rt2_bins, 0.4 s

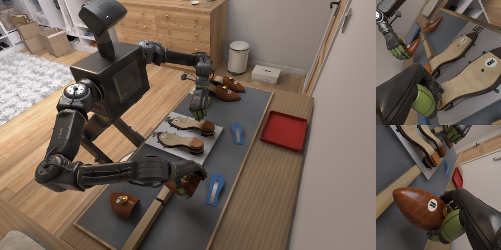R 553 -270 111, 40 -1 -92, -1 100 -2, 68, tips 14 7 125, 21 91 125, 4 89 125, -13 82 121, -28 85 109. L 421 64 92, 22 -1 -98, 1 100 -1, 0, tips 21 -44 80, 17 -48 125, 6 -44 74, -10 -40 66, -22 -39 60. Base. Camera 758 -614 775, -37 62 -69, 88 47 -5

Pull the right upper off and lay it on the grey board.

0 170 86 105 127 129 128 114 128 128 128 128 128 128 128 128 128 128 128 128 128 128 128 126 128 130 127 74 128 255 128 128 128 128 128 128 128 128 128 128 128 128 128 128 128 128 128 128
